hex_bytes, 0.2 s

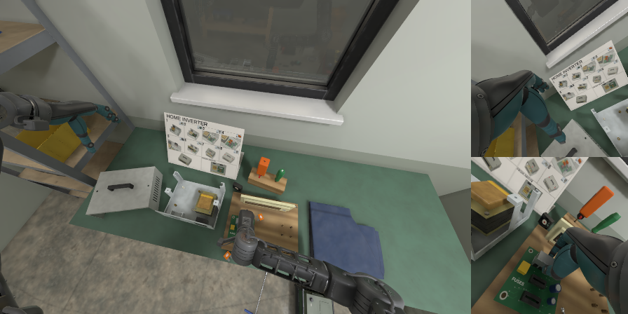R 31 765 115, -1 100 0, 18 0 98, 6, tips 15 32 124, 15 62 125, 7 44 65, -10 41 57. L -393 366 303, 0 100 0, -20 0 -98, 96, tips 15 12 123, 21 -106 124, 4 -106 125, -13 -107 122. Base. Head 11 59. Camera 827, 0 86 52, 100 0 0

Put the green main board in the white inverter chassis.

802807704800800800FFF800800800800800800800800800800800800800800800800800800000800800800800800800800800800800800800800800800800800
